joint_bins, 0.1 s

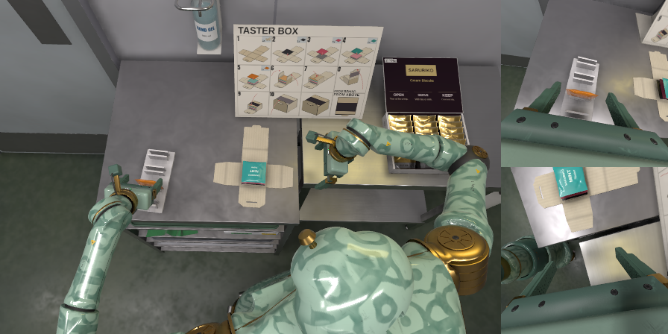R joints 55 50 -56 127 -146 109 145, 395 -171 961, 11 23 -97, 91 -41 0, 110. L joints 33 63 -33 111 78 -63 25, 528 310 965, 59 -30 -75, -47 -88 -1, 84. Torso joints 352. Base. Camera 117 144 1934, 33 -13 -93, -35 -94 0

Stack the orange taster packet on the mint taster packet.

128 128 128 128 128 128 128 255 126 127 128 127 126 130 127 196 128 128 128 128
